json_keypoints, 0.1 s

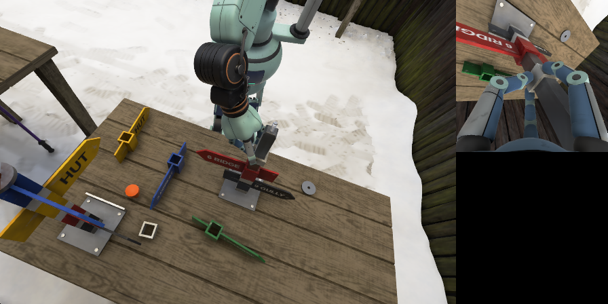R 525 -35 259, 14 41 -90, 28 86 43, 28, tips 0 -6 145, 27 11 149, -28 11 149. Base. Camera 812 -154 727, -51 11 -86, -1 99 13
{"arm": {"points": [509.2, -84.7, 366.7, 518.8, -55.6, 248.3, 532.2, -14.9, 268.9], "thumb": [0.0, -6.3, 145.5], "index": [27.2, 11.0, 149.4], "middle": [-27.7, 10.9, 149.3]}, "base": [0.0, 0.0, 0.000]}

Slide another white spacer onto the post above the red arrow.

{"arm": {"points": [509.0, -84.4, 330.8, 520.9, -49.3, 215.5, 530.2, -21.2, 229.7], "index": [12.5, 8.9, 145.6], "middle": [-13.1, 8.6, 145.6]}, "base": [-0.1, -0.1, 0.000]}
